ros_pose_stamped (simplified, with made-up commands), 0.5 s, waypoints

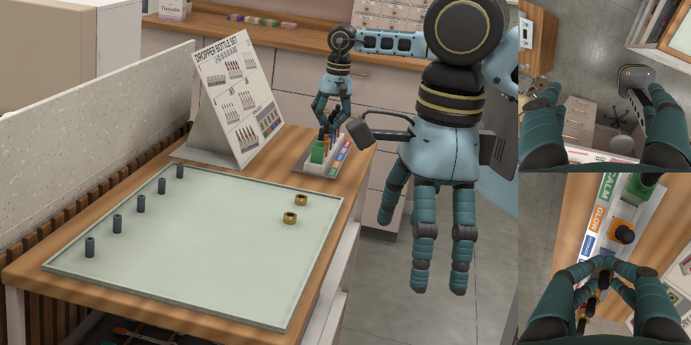R 249 -630 958, 0 0 -100, 100 4 0, 0, tips 19 -7 130, 19 6 129, -19 15 131, -19 -16 131. L 357 403 1162, 0 0 -100, 0 -100 0, 112, tips 19 66 131, 19 -66 131, -19 -66 131, -19 66 131. Base. Camera 585 973 1459, -10 -92 -38, -99 6 10
right_pose: {position: {x: 0.2491, y: -0.6296, z: 0.9582}, orientation: {x: -0.691, y: -0.723, z: 0.002, w: 0.001}}
right_gripper: {position: 0.0000}
right_thumb: {thumb_x: 0.0188, thumb_y: -0.0070, thumb_z: 0.1305}
right_index: {index_x: 0.0186, index_y: 0.0059, index_z: 0.1294}
right_middle: {middle_x: -0.0186, middle_y: 0.0154, middle_z: 0.1310}
right_ring: {ring_x: -0.0186, ring_y: -0.0160, ring_z: 0.1312}
left_pose: {position: {x: 0.3575, y: 0.4028, z: 1.1621}, orientation: {x: -1.000, y: 0.000, z: 0.001, w: 0.001}}
left_gripper: {position: 0.1117}
left_thumb: {thumb_x: 0.0186, thumb_y: 0.0661, thumb_z: 0.1310}
left_index: {index_x: 0.0186, index_y: -0.0661, index_z: 0.1310}
left_middle: {middle_x: -0.0186, middle_y: -0.0661, middle_z: 0.1310}
left_ring: {ring_x: -0.0186, ring_y: 0.0661, ring_z: 0.1310}
base: {forward: 0.0000, left: 0.0000, turn_left: 0.000}

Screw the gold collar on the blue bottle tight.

right_pose: {position: {x: 0.2350, y: -0.6265, z: 0.9721}, orientation: {x: -0.163, y: -0.987, z: 0.002, w: 0.000}}
right_thumb: {thumb_x: 0.0186, thumb_y: -0.0039, thumb_z: 0.1287}
right_index: {index_x: 0.0186, index_y: 0.0025, index_z: 0.1281}
right_middle: {middle_x: -0.0186, middle_y: 0.0163, middle_z: 0.1316}
right_ring: {ring_x: -0.0186, ring_y: -0.0153, ring_z: 0.1312}
left_pose: {position: {x: 0.3575, y: 0.4030, z: 1.1621}, orientation: {x: -1.000, y: 0.000, z: 0.001, w: 0.000}}
base: {forward: 0.0000, left: 0.0001, turn_left: 0.000}
